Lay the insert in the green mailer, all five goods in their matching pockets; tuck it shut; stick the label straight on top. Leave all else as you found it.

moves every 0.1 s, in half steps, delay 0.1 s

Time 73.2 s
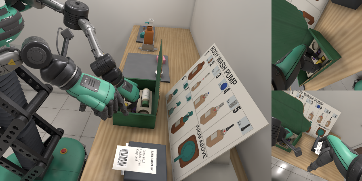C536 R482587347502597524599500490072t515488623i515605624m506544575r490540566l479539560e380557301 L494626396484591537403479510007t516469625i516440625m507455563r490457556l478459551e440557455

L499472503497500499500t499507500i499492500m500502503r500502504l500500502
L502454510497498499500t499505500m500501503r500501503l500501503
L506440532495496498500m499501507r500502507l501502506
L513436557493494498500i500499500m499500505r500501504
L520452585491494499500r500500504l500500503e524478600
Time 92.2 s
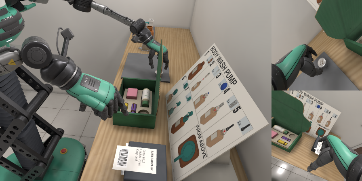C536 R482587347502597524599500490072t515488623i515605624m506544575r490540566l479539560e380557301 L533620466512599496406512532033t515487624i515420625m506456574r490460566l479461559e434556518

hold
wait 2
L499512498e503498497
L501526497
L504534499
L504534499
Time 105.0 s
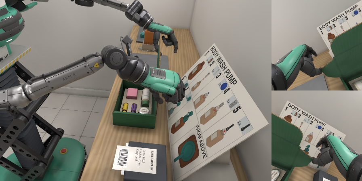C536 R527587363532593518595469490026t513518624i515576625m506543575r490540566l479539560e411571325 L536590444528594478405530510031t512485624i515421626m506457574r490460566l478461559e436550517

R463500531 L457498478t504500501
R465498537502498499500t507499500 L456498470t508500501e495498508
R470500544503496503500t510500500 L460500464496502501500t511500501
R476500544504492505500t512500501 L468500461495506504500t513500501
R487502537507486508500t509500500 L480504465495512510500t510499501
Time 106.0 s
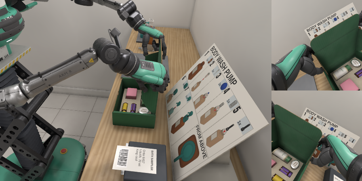C536 R518588377516594532598480509028t517516624i515576625m506543575r490540566l479539560e412570327 L523590432511594467405520526031t518486625i515421626m506457574r490460566l478461559e436549517

R504500511511480513500 L501500487491520514500
R501500508511484511500t502503500 L500500489492514512500t501500499
R500500504507490506500t502503500 L498500494494508507500
Lt500499500
Rt501503499 Lm500499501
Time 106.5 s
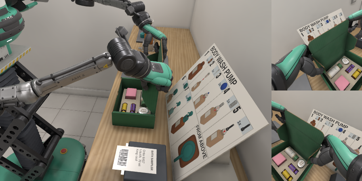C536 R519588380503591541597487523028t516517625i515576625m506543575r490540566l479539560e416569330 L523590429497592460408513537032t517486624i515421626m506457574r490460566l478461559e438550514

hold
L499500498t501499501
Rm500501500 Lm499500501
R493500503t502500500i500502500e494498490 L491502499500498500500t500502500i500498500
R479500506499504498500t501500500 L477504500497494499500t500503500e489494521
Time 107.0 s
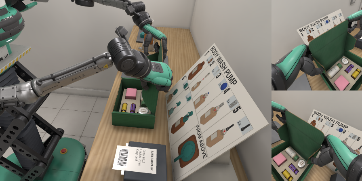C536 R518588380503591541597487522028t515517624i515576625m506544574r490540566l479539560e415569329 L522590429497592460408513536032t515486625i515420626m506456575r490460566l478461559e438550514

R466504507500504494500t501499500i500502500 L462508502497492497500
R460508507500502494500 L458510501498496494500t501502500
R459514505499500492500 L456518502499498492500
R457522506499500492500t502500500 L456524502501500491500m501500500
R457528506500500489500 L456532502501500491500t502500500
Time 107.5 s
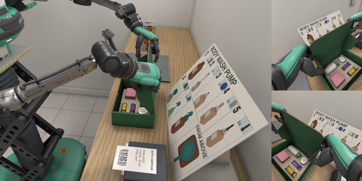C536 R510591381510591540596481521030t515516624i515578625m506544574r490540566l479539560e407572322 L513593430504591458408519533036t514489624i515419626m506456574r490460566l478461559e432550522

R459532505501500491500 L458534503498500490500
R464536505499500492500m500499500 L462536502498500490500
R467538504498500490500t502499501 L467538502498500490500t502499500
R472540504498498490500 L471540503500500489500t501498500i501501500
R477542502498498490500i500498500m500500501 L475542503500500489500t499493500i501507500m500500499r500500499l501500499
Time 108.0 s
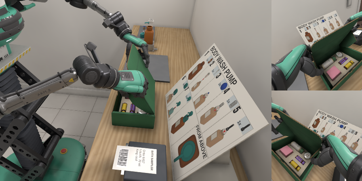C536 R502598381518590540594472521032t515515625i515581625m506543574r490540566l479539560e396576318 L505601431512590457410528533038t517489624i515416625m507456574r490460566l478461559e427556527

R481544501499500492500t501502500i500498500 L480544503501500491500t499488499i501514499m500500497r500500497l501500497
R483546500499500492500t500509499i501490500m500501500r500501499l500501499 L484548502500500494500t499486498i501519498
R487544501498500494500t500519496i502478497m500500497r500500497l501500498 L486548503500500496500t500490499m500500497r500500497l501500497
R493538498499500496500t502530492i504466493l501500497 L493542503501500497500m500500497r500500497
R497534499497500499500t503527492i503466492m500500497r500500497l501500497 L499536503502500499500t502487499i501519499m500500497r500500497l500500498
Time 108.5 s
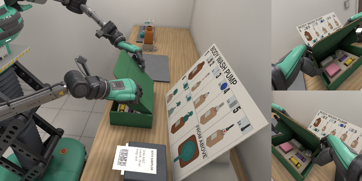C536 R499605381526588539591464521015t514530622i516576625m506543571r490540564l479539558e390579317 L502608432521587456413537533038t514489624i515414625m507456569r490460562l479461555e422563529

R499530498498500501500t503513497i502477495m500500497r500500497 L503526501m500500497r500500497l500500498
R501512497t503505500i500494500m500500497r500500497l501501498 L500514500508506503500t501491499m500500497r500500497l500500498
R502502493t503502500i499502501m500500497r500500497l500500498 L500508504515518505500t502498500i500503500m500500497r500499498l500499498e527450498
R506490489t503500501i498505502m500500497r500500497l500500498 L500506506520530507500t502499500m500499498e540424493
R513476484t504498501i499506502m500500497r500501497l500500498 L503508507523534508500t502502500i500501500m500499500r499498500l500499500
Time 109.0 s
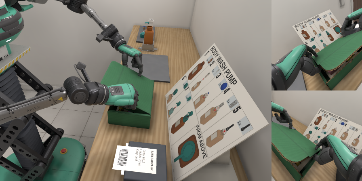C536 R498608380526588539591464521008t513531623i516564624m506543567r490540559l479539554e389580316 L502611432515591461417533545023t513479624i516426625m507456565r491459558l479460552e426556528

R516466485t502493501i499508501m500501498r500501499l500501499 L503510507524536508500t502502500i500501500m500500502r499499501l500500501
R515466490t502490501i499506501m500500508r500500507l500499506 L504508509524534508500t502502500i500500501m500501503r500500502l500500502
R510476494t500487501i499509500m500500509l500499506 L505504507519528505500i499499501m500501503r500500503l500500502
Lt500504500i499497500m500501507r500502504l501502504
R502496499t500496500i500504500 Lt500507501i499493500m499500506r500502504
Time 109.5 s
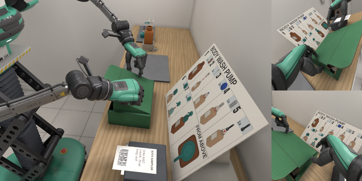C536 R501602378526588539591464521029t515517625i515577625m506543573r491540565l479539559e392577316 L503612434504596473430521568027t515482624i515423625m507457570r490459561l479460555e432544524

Rr500500501l500500501 Li500493500r500501503l501501503
L498502501501500502500i500494500m500499502r500500502
Lt500501500r500500502l500500501
Li500499500r500500502l500500501
R498498501t500503500i500497500 L500502500503502501500t500503499i500497500
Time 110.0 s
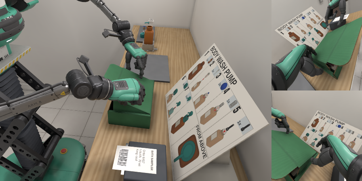C536 R501602378526588539591464521030t515516624i515578625m506544574r491540566l478539560e392577316 L503612434503596474430520568037t515488625i515415625m506456574r490460566l479462559e432544524

R494484507499502498500t500505500i500495500 L500506504510514503500t500508500i501492500
R489470517497506499500t500505500i500495500 L498510507517526504500t500507500i501492500
R481466539491512499500t500505500i500495500 L499512509519534505500i501495500
R471468563486516497500t500504500i500495500 L500514506522536507500
R465478582483522496500t500504500i500494500 L502512506522534507500i501501501
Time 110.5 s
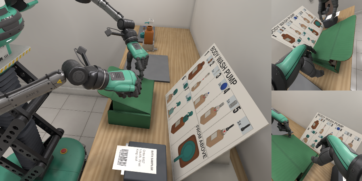C536 R498596385529590532592464517020t515523625i515571626m506544574r491540566l478539560e392579318 L503614436496599486444509583050t515496624i514405625m506456575r490460566l479461559e435546520

R462486592483526494500t500504500i500494500 L505504502519532504500i501503501
R461490599483528494500t500504500i500494500 L505488496503526497500i501505501
R459488599483526494500t500505500i501494500e541542585 L505474490487520488500i502506501
R461484599483526494500t500505500i501494500e548530591 L512470482478514481500i501506500
R462484596483524494500t500505500i501494500 L518476474475512480500
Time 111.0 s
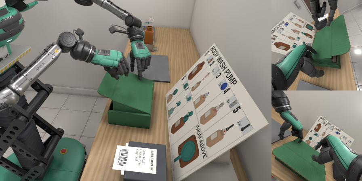C536 R488593408539591511592461501009t515529625i516562626m506544574r491540566l478539560e400590336 L505610435500599485463513592047t515496624i516410626m506456575r490460566l479461559e436549517

R464492589485520495500t499505500i500494500 L522488468476512481500i500503500
R467506575486516497500t499505500i500494500 L522498468474514482500i499500500
R474516555491512499500t500504500i500494500 L518506474473514480500i500499500
R482518537495508498500t501504500i501494499 L511512485476512481500i500498500
R490514519t501503500 L506510493484506487500
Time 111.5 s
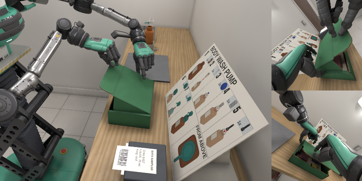C536 R481594424542591497590458492000t515539624i516553626m506544574r491540566l478539560e406594354 L510610428512592464477538590047t515496624i515411625m506456575r490460566l479461559e434560515

Rt500503501
Rt500503501i500499500
Rt500501499i500497499
Rt501504498i501493498m500500498r500501498l501501498
Rt501504498m500500497r500500497
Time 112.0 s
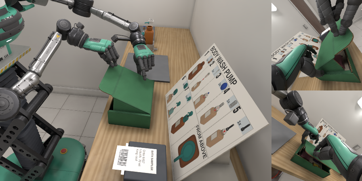C536 R481595425543590497590457492000t515540624i516552626m506544573r491540565l479539559e406594355 L511611427514591461479541589047t515496624i515411625m506456575r490460566l479461559e434561514

R498502501m500500497l501500497 L498500501500502500500
R490514506499506503500m500500497r499500497l500500498 L495502498500506500500
R480530514499510503500l500500498 L492506497502510499500
R475554514m500500498r500501498e484514508 L495510498
R476570509t501504499r500501499e476514492 L498510501
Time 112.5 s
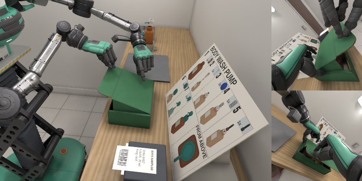C536 R478601427541591495590458488000t515541624i517551626m506544569r490540561l479540556e404596357 L510612427513591461483540590047t515496624i515411625m506456575r490460566l479461559e434562513

R475580503i501496499e471516486 L499510498
R477578502500500500500t501503499e469516491 L499510498
R487568501e476512492
R500556500
R506548500 L499510498
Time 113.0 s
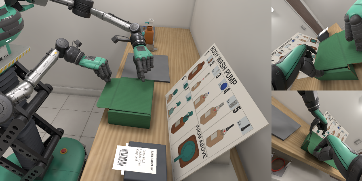C536 R474618427542591494590458488000t515542623i517553626m506544568r490541561l479540555e398599355 L510612427513592462483540590046t515495624i515411625m506456575r490460566l479461559e434562513

R508546499t501505497i502491496 Lt500501500
R504542499t501506497m500500497r500501497l500501498
R497534499t500502499i500497499r500501498 Lt501502500
R485520501m500500499
R473502502m500500501r500500501l501500500
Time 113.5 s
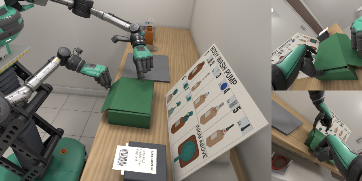C536 R472626428542591494590458488000t514539624i517550625m506544566r490542559l478541554e395601355 L509612427513592462483540590046t514495624i515411625m506456575r490460566l479461559e434562513

R471468503500500504500l500500501e499500498
R473440502501500508500t501503499i501498499m500500501l500500501e510496503 Lt501502500
R482428503502500510500m500500501e517494511
R490430502502502512500e519494516 Lt501503500
R503436501502502521500
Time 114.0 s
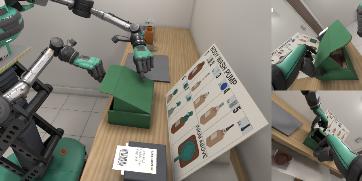C536 R466613428536593495592464488000t515540623i518551625m506544568r490542560l478541554e397600356 L510612427513592462483540590046t515495624i515411625m506456575r490460566l479461559e434562513

R508442499502500527500
R508464499502500521500
Rr500500501
R502500499501500502500
hold
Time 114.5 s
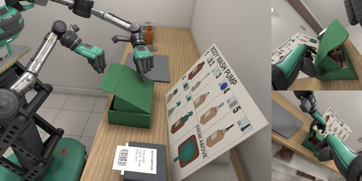C536 R466606428523597496596476487000t515540623i518551625m506544568r490542561l478541555e401599360 L510612427513592462483540590047t515495624i515411625m506456575r490460566l479461559e434562513

hold
R502494499500500504500 Lt501503500
R504486499502500510500
R506478500503500518500
R509478501503500520500
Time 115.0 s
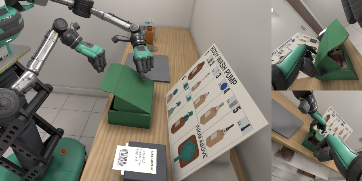C536 R466603428517599498598483487000t515540623i518551625m506544568r490542561l478541555e402598362 L510612427513592462483540590047t515495624i515411625m506456575r490460566l479461559e434562513

R521484498503500518500
R530492495501500513500
R532498494500500500500
R526504496498500488500 Lt501504500
R520520497497500480500
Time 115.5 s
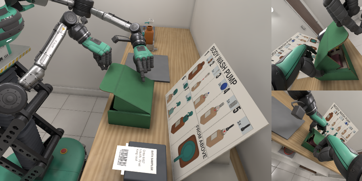C536 R472601428511599498598488487000t515540623i518551625m506544568r490542561l478541555e406596365 L510612427513592462483540590047t515495624i515411625m506456575r490460566l479461559e434562513

R516532498498500477500
R516546498498500477500 Lt502504500
R522550496498500477500
R530548495497500480500e489504476 Lt504504500
R535542495498500484500i500501500e495500482
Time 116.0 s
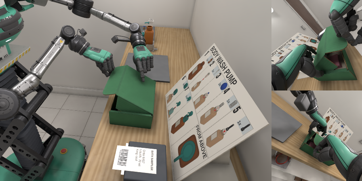C536 R477610427530595496594469488000t514538624i518549624m506544568r490542561l478541555e401598359 L510612427513591462483540590047t512495624i515411625m506456575r490460566l479461559e434562513

R536534495498500488500t500503498
R535526495500500494500
R528514496501500508500
R522504496504500522500
R513500499503500520500
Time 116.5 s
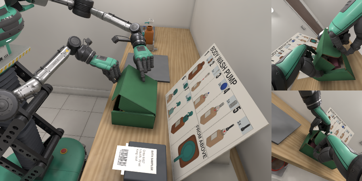C536 R483615426529596496595470488000t514538623i518550625m506544567r490542561l478541555e403597359 L510612427513591462483540590047t513495624i515410625m506456575r490460566l479461559e434562513

R506500500 Lt505504499
hold
hold
hold
R507502497501498504500t501503500 L497512499
R509502496500498506500 L497514499t505503500i499501500
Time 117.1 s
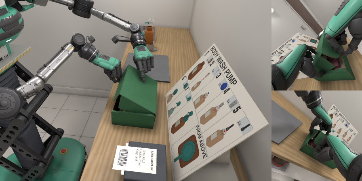C536 R484615426526597496596474488000t514539623i518551625m507543567r490542561l478541555e403597360 L510612427513591462483540590048t513496623i515410625m506456575r490460566l479461559e434562513

R511504496502498510500 L497516499503500503500t505502500
R511506496501500515500 L499518496508500503500
R507512497503500518500 L500518494512500504500t505502501i500502500e512484491
R501516497502500521500i500498499 L499520492517500506500t505502501i501502500
R495516498503500518500 L499522492522500507500t505501501
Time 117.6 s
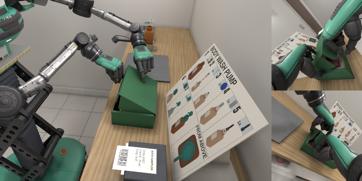C536 R484617426516599498598484489000t514540623i518551625m506543566r490542561l478541555e405596362 L510613427512594467483535592046t513495624i514410625m506456575r490460566l479461559e437559511

R495514498502500516500 L499524492522500507500
R493512498 L499524492521500505500
R496508500 L497522493521500505500i502504501
R492504501501500502500i500497500 L497522493519500505500
R490502502t500503500 L498522494517500506500i502504501
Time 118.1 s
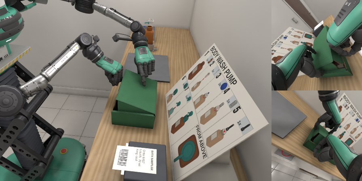C536 R482620426507600499599493489000t514540623i518552625m506543567r490542561l478541555e404597363 L510614425509598483482518597047t514495624i515410625m506456575r490460566l479461559e440554507

Lt504500500i501503501
Rt501503499
Lt504499500
hold
Li499502500
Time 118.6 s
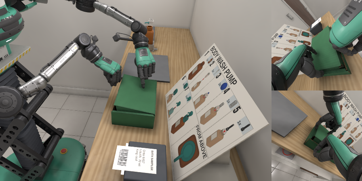C536 R480620426507600499599493489000t514540623i517551626m506544568r490542561l478541555e404597362 L510615425508599489482512598047t514496624i516411626m506456575r490460566l479461559e441553505

R497500499t501501499i500499499m500500501l501499501 L497516497505498502500t504504501i499497500
R489500500t501494500i499507501m500500503r500500502l501499502 L499520492512498504500i499495500
R477496502t500487501i498516501m500500505r500498504l500499504 L498524490517500504500t504505501
R464488505499500498500t500485501i498518500m500500505r500499504l500499504e490504491 L499526492519500505500t504504500i500496500
R458482491499500492500t500490500r500499503l500500502e484506474 L498526494519500504500t504503500
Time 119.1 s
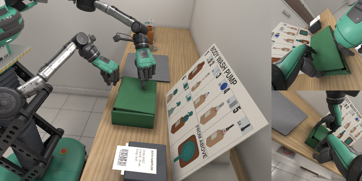C536 R476619427507600499599493489011t514528624i516564626m506544573r490540564l479539558e402598362 L510616424506600498482503598052t514499625i515407626m506456575r490460566l479461559e443550500

R458480463495500482500t500496500l500500501 L499526498517498504500t503501500
R471484430495502476500 L500526500512498504500t500494500i500504500m500500499r500499499
R491492405494502474500i499500500 Lt499488501i501510501m500500497r500500497l500499498
R507500390494500474500t500501500 L500522500t499486501i501515501r500500497l501500497
R512502386494500474500e446476392 L501512502507500502500t499506499i501499499m500500501r500500501l500500501
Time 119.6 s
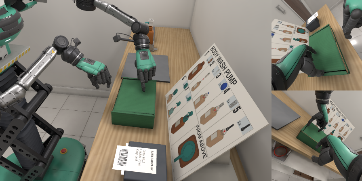C536 R470615409527596495596473489018t515524624i515570626m506544574r490540566l478539559e392598343 L510616423505600503481498598042t516490625i514409626m506456572r490460564l479461557e444549498

R508502388494500474500e443466396 L499498509i501496499l500500502
R506500388494502472500e438456402 L498478511506498504500i501495499e502474506
R504498389494502472500e437450409 L495462519505490509500
R504498387496500472500e438442417 L490458534504482516500t500501500
R504500387494500472500e439438425 L486470546503476520500i500501500
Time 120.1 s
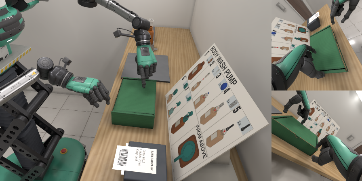C536 R473615381549587490586451490017t515525624i515570626m506544574r490540566l478539559e377587318 L509610427499600506476494597055t515500624i515405625m506456574r490460566l479461559e444544501

R504500389494500472500e443434436 L487476550504474522500
R504500389493502471500e449434447 L489480543503478520500
R504502389495502470500e457436455 L491486533502482516500
R504500387495500470500 L495492519502490510500
R504500387494500472500 L498496507
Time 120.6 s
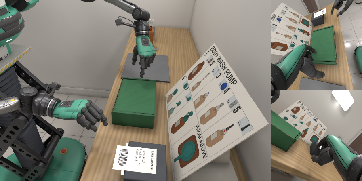C536 R475614352569571486571430493017t515525624i515570626m506544574r490540566l478539559e365570305 L506606436483598506461488591054t515500624i515406625m506456574r490460566l479461559e442541507

R510502393494502472500
R522504406496502474500 L500500500500500500500
R532506432496500478500
R539508461496500484500
R533506485498502490500
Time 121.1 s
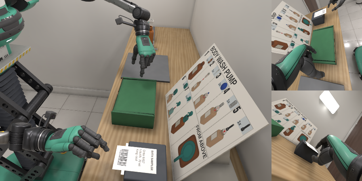C536 R482614332581556483556417496017t515525624i515570626m506544574r490540566l478539559e363568304 L506606436483598506461487591054t515500624i515406625m506456574r490460566l479461559e442541507

hold
hold
R498500501
hold
R502500499t500501500i500498500
R513500495t500504500i500496500
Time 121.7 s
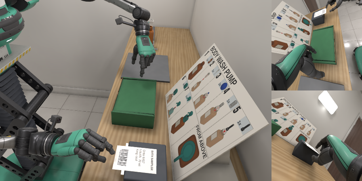C536 R484614331582554483554416495017t515525624i515570626m506544574r490540566l478539559e364571305 L506606436483598506461487591054t515500624i515406625m506456574r490460566l479461559e442541507

R527502492i500496500
R534502493t500503500i500496500
R532502494t500501500i500499500
R523500498t501503500i501496499
R515500499t500501500i500499500
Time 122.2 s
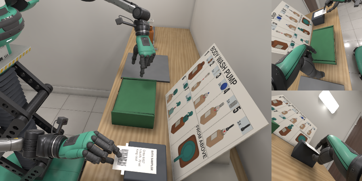C536 R490615330582554483554416495011t515529624i515565626m506544574r490540566l478539559e367575307 L506606436483598506461487591054t515500624i515406625m506456574r490460566l479461559e442541507

R506500500t500501500i500498500
Rt501506498i501493498m500500498r500501498l501500499
R500498500t500501500i500499500m500500501r499500500l501500500
Rt500505499i500496499m500500499r500500499l500500499
Rt500508498i501493498m500500497r500500497l500500498
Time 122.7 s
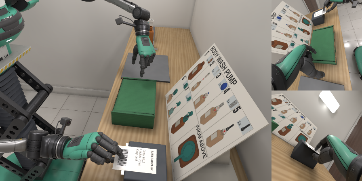C536 R492615330582554483554416495005t516533623i516561625m506544574r490540565l479539559e368575308 L506606436483598506461487591054t515500624i515406625m506456574r490460566l479461559e442541507

Rt499498501i499504501m500500501r500500501l500500501
Rt499496502i499504502
Rt500499502i499506502
Rt500503500
Rt500506500i500501500
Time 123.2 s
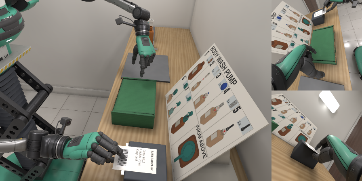C536 R492615330582554483554416495004t515534624i515563626m506544574r490540566l479539560e368575308 L506606436483598506461487591054t515500624i515406625m506456574r490460566l479461559e442541507

Rt500505500
Rt500504500i500499499
Rt500504500
Rt500502499i500496499
Rt501506497i501491498m500500498r500500498l500500498
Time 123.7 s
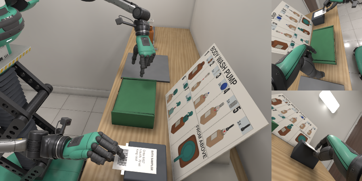C536 R492615330582554483554416495000t515541624i515562625m506544575r490540566l479539560e368575308 L506606436483598506461487591054t515500624i515406625m506456574r490460566l479461559e442541507

Rt500502500i500497500m499500500r500501500l501500500
Rt500500501i500501500r500500501
Rt501505498i501496498m500500499r500500499l500500499
Rt501511495i502490496m501500497r500500497l500500497
Rt501511495i502489496
